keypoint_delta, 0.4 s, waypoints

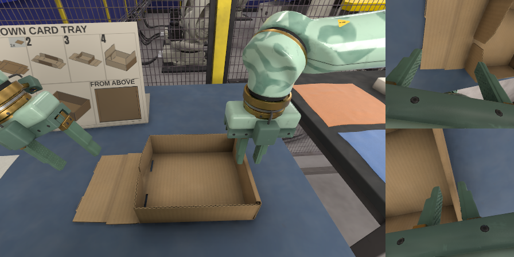R 113 292 259, 0 100 1, 100 0 2, 25. L -227 277 247, 43 90 2, 90 -43 3, 81. Base. Head -3 40. Camera 383, 0 64 77, 100 0 0

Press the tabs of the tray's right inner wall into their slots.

R500507500515500501483500500 L500500500 B500500500
